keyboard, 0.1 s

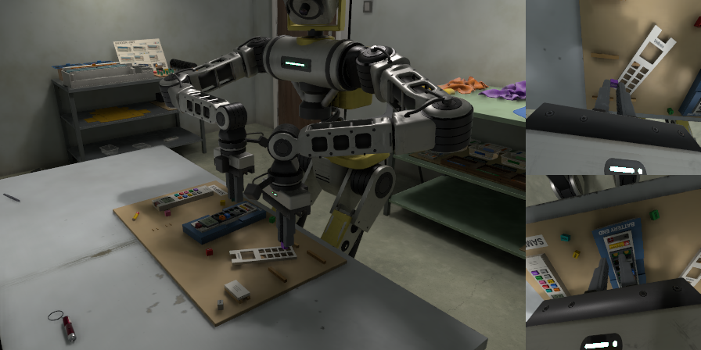R -82 465 1005, 0 100 0, 63 0 -78, 20. L 37 460 777, 0 100 0, -47 0 88, 13. Base. Camera 1250, -1 38 93, 100 2 0

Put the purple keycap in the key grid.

R> a25 w2 e1 L> a12 w24 q1 x3
